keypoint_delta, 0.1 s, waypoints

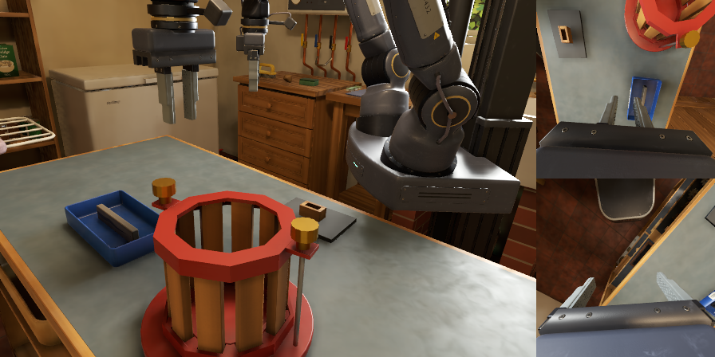R -31 158 992, 0 100 0, -1 0 -100, 110. L -132 141 571, 0 100 0, -68 0 -74, 28. Base. Camera 1180, 1 40 92, 100 -3 0

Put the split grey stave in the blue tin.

R500500500499501500500500500 L502497499500500500501500500 B500500500
